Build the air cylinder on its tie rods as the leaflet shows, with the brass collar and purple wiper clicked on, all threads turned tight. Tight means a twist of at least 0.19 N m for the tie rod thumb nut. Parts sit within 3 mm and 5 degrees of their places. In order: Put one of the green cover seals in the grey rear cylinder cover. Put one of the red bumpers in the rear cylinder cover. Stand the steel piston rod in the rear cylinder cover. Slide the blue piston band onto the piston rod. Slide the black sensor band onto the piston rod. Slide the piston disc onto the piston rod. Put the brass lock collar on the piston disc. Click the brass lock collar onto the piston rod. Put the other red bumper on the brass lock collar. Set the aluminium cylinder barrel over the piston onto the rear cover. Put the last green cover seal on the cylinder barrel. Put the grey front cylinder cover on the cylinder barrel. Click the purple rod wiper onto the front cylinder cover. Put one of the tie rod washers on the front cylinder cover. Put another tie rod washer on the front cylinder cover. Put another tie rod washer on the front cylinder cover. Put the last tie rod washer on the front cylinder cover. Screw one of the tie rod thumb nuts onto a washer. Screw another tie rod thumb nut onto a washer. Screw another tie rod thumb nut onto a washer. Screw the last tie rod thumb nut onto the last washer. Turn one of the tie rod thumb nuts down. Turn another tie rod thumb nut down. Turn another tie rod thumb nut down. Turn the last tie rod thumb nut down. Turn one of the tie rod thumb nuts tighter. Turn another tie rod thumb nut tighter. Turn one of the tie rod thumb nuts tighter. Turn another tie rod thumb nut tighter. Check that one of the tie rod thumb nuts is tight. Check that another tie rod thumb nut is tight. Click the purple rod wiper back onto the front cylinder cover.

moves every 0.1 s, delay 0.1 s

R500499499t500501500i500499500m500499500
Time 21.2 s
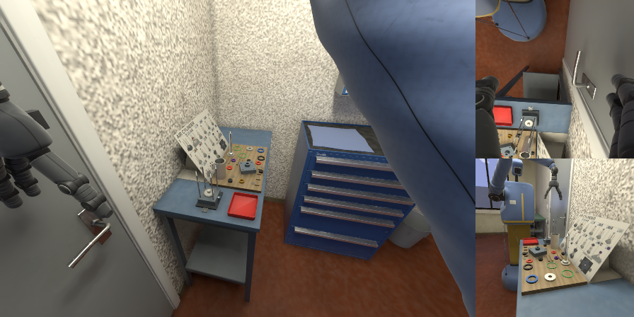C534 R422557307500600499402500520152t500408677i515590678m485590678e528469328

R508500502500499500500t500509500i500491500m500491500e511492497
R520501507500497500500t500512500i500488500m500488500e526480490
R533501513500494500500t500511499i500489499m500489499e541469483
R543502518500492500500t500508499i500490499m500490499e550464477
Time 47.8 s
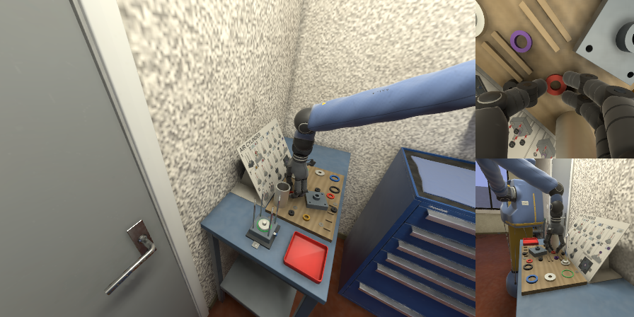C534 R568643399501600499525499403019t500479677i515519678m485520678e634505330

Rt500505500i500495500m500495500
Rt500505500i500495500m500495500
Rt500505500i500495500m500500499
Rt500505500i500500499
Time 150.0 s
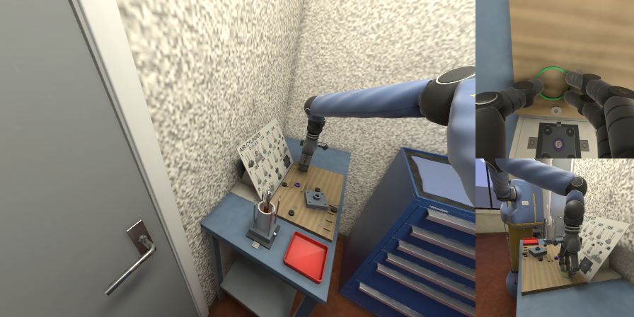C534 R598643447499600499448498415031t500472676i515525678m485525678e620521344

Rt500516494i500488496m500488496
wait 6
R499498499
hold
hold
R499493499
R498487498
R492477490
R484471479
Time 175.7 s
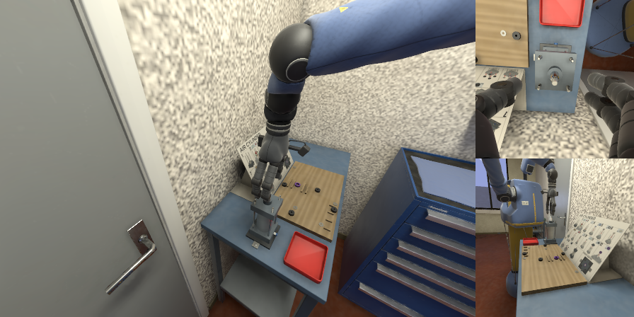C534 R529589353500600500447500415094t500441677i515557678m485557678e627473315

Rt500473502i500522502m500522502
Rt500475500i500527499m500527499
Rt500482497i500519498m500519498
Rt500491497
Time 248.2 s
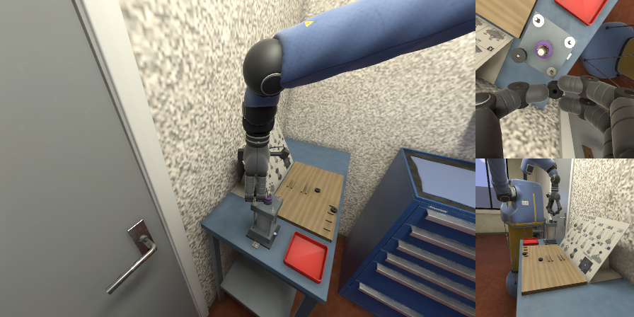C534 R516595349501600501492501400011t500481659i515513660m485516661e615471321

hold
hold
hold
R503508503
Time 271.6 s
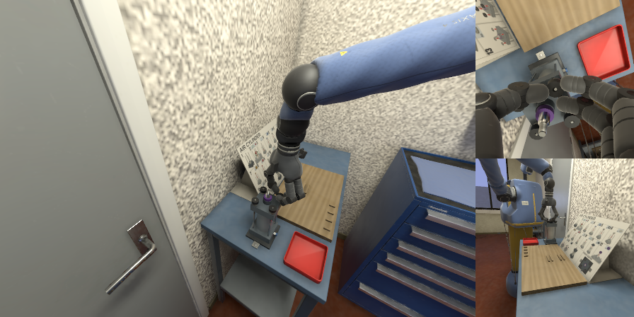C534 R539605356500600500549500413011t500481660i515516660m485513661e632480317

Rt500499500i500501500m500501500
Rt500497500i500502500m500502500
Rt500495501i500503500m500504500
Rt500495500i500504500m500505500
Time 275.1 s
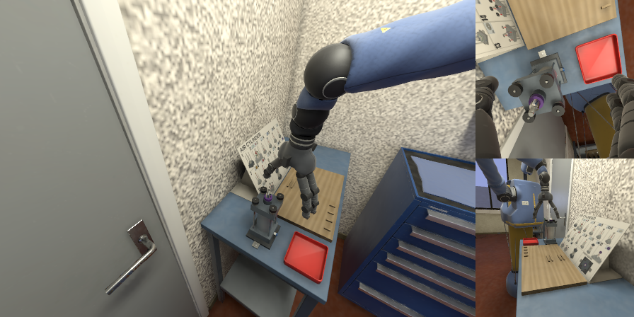C534 R544597352495600508559509420152t500408676i515591678m485591678e641475306

R524515478509481509500e563536458
R522515480509482509500e561542456
R517514484507485509500e552542459
R513512487505488507500
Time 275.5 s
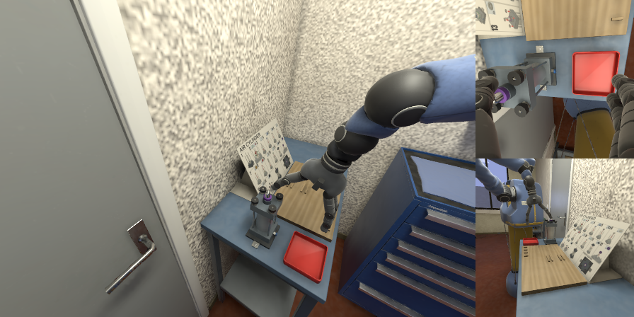C534 R554604343476595518577530443152t500408676i515591678m485591678e669491285

R507508492503493504500
R501503496501497502500
hold
hold
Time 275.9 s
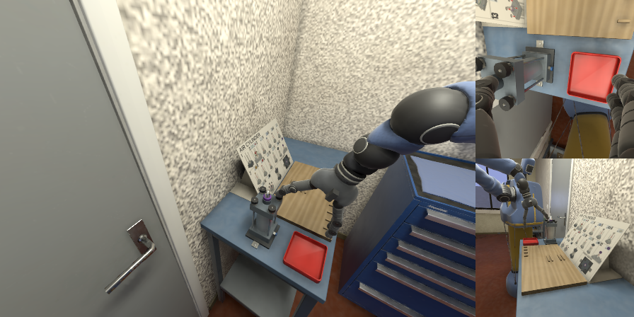C534 R556606341471594519579535450152t500408676i515591678m485591678e674497280

hold
hold
R500498499
R500498500
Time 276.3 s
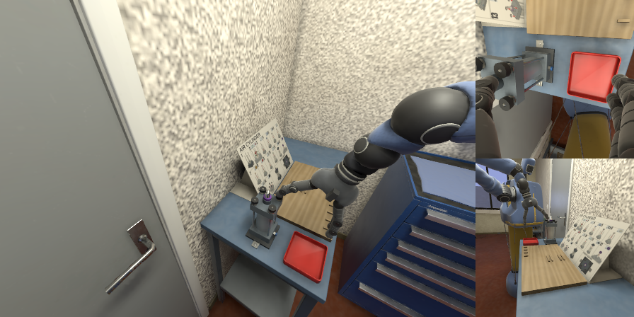C534 R556606341471594519579534449152t500408676i515591678m485591678e675497279

hold
R499499499
hold
R499499499
R499500499
R499503499
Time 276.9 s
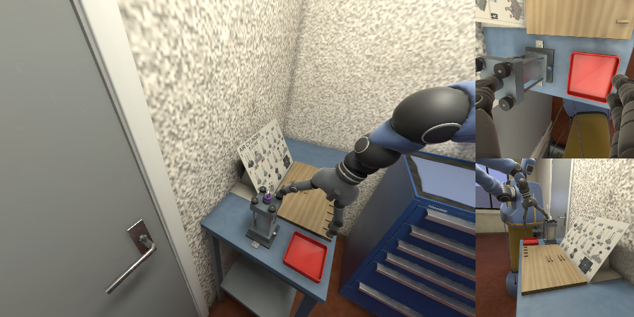C534 R557606341471594519579534449152t500408676i515591678m485591678e675497279

R499506499
R499507499
R498506500
R495503504
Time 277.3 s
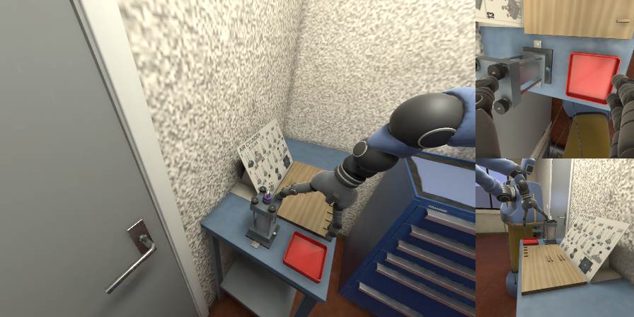C534 R557609341471594519579534449152t500407676i515591678m485591678e675499280

R493501508t500501501
R495500512
R499500513t500502501
R505500512t500503501e500501500
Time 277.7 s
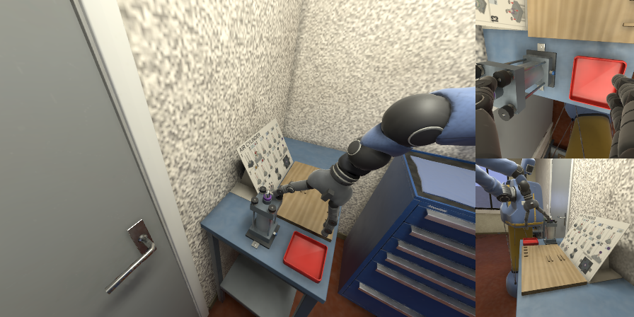C534 R556610346470594519579535450152t500406676i515591678m485591678e674500283

R509500509
R512500503t500504502
R513500497t500504502
R512499491t500505502
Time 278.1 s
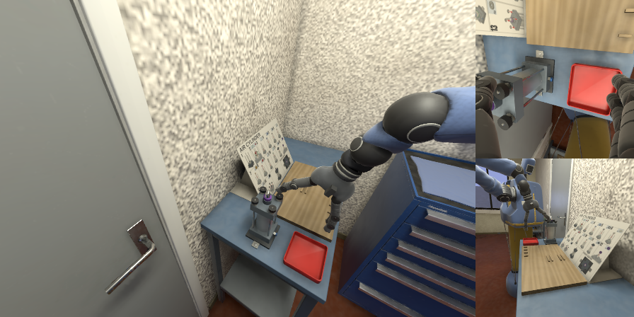C534 R560610348470594519579535450152t500406676i515591678m485591678e676501281

R507499487t500505502
R502499484
R496499485
R490499487e498496500
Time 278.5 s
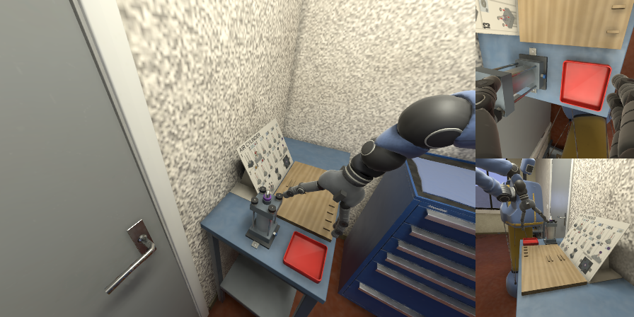C534 R562610342471594519579535449152t500411678i515591678m485591678e679503276

R486500491t500499499
R484500497t500497499
R484501503
R486501509t500494498
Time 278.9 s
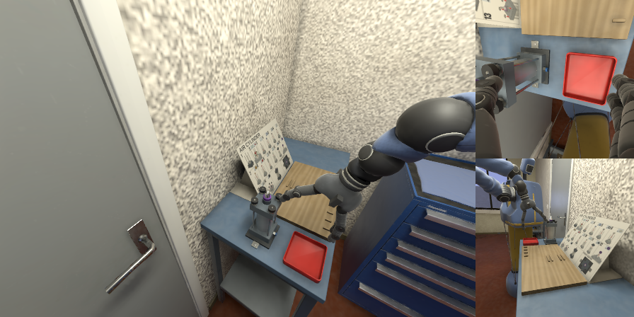C534 R557610340470593519579536450152t500413679i515591678m485591678e676500279

R489501513t500493497
R494501516t500494497
R500500515t500498499
R506499512t500501500
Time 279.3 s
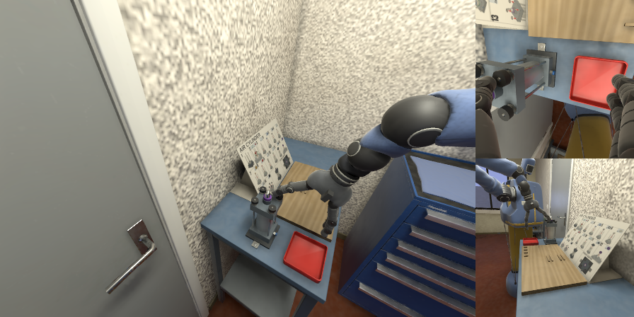C534 R555610346470594519579535450152t500404675i515591678m485591678e674500283

R510499508t500502501e504502494
R512499502t500503502
R512499497t500503502
R511499492t500504502
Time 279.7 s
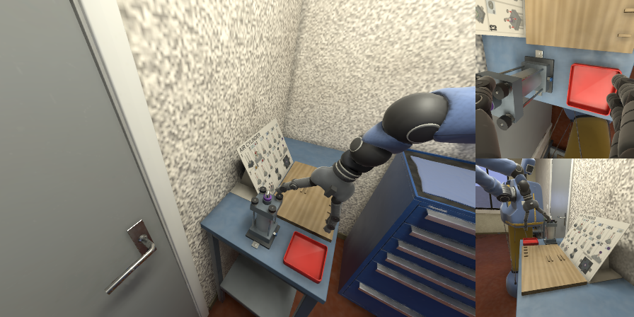C534 R560610348471594519579535450152t500405675i515591678m485591678e677501280

R508499488t500505502
R502500485
R496500485t500504501
R490499487t500502501
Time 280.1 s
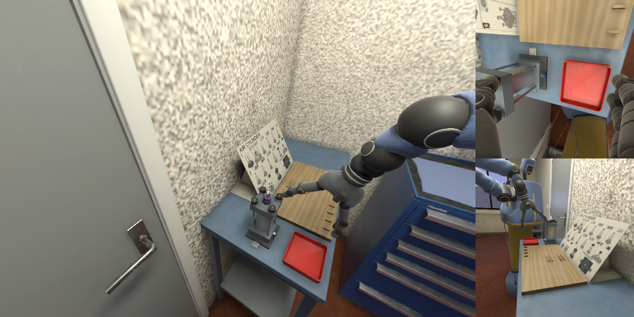C534 R563610343471594519579535449152t500408677i515591678m485591678e679503276

R486500490e495495505
R484500496
R483501502
R485501509t500496498
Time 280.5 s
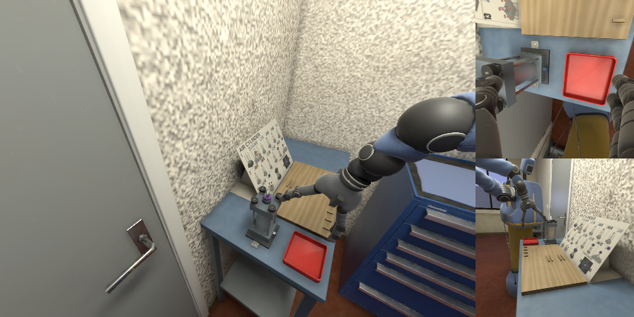C534 R557610340470593520579536450152t500413679i515591678m485591678e676500279

R489501513t500495498
R495501517t500494498
R500501516t500498499
R505500512
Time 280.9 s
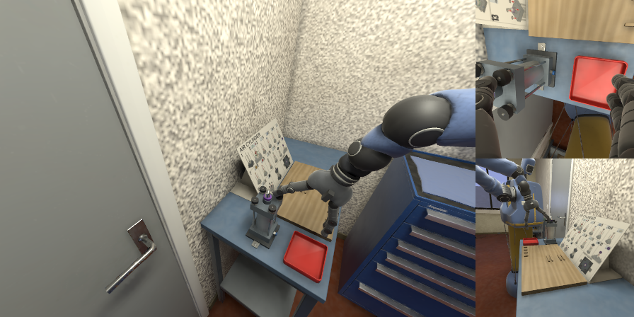C534 R556610346470593519579535450152t500405675i515591678m485591678e674500283

R510500508t500503501e502501496
R512499503
R513499497t500505502
R511499492t500505502
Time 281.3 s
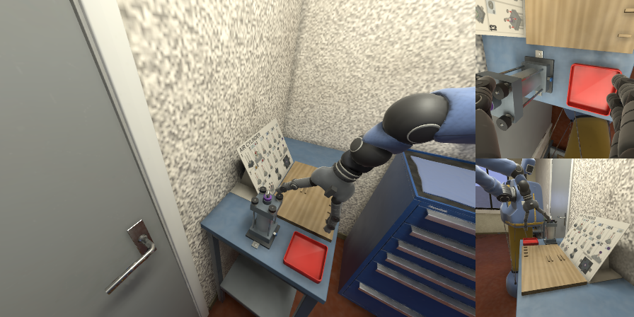C534 R560610348470594519579535450152t500405675i515591678m485591678e676500281

R507499488t500505502
R502500485t500504502
R496500485
R490500487
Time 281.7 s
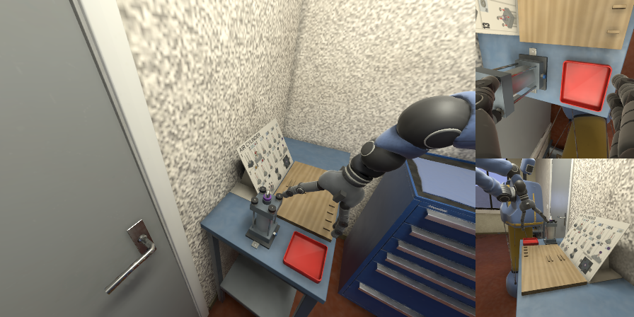C534 R563610343471594519579535449152t500409677i515591678m485591678e679502276

R486500490
R483500496t500499500e491493512
R483500503
R485501509t500496498
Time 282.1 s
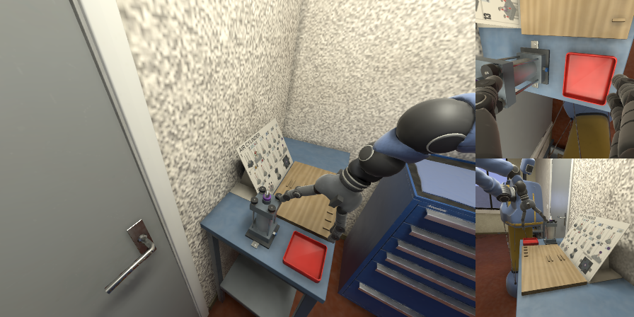C534 R558610340470593520578536449152t500413679i515591678m485591678e677501278

R489502513t500494498
R495502517t500493497
R500501517
R505500513
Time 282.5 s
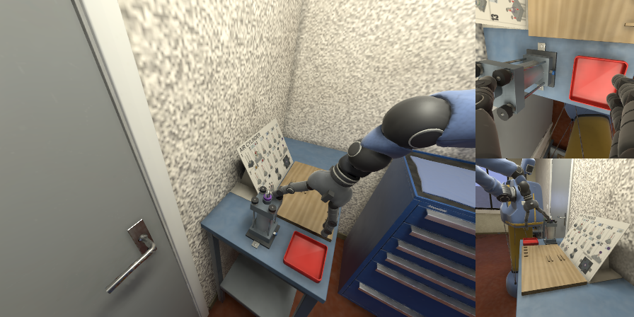C534 R555610345470593519579536451152t500405675i515591678m485591678e675500283

R509499508t500503501
R512499502t500504502e507503490
R513499497t500504502e508503486
R512500492t500505502
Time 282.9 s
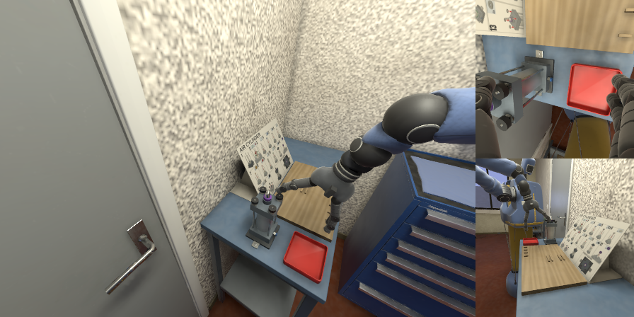C534 R561610348470594519579535450152t500405675i515591678m485591678e676501280

R508500488t500505502
R502499485
R496499485t500504502
R490500487
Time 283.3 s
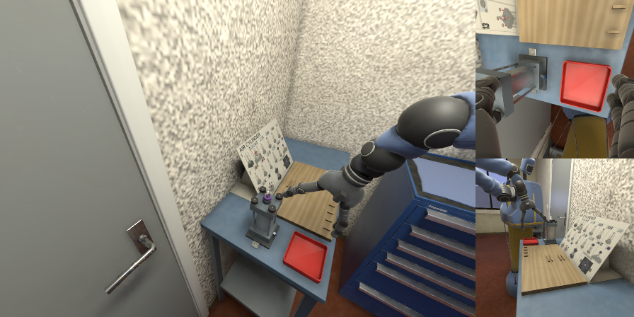C534 R562610342470594519579535449152t500410677i515591678m485591678e679502275

R485500490t500501501
R483501496t500499500
R483501502t500497499
R485502509t500495498e487492518
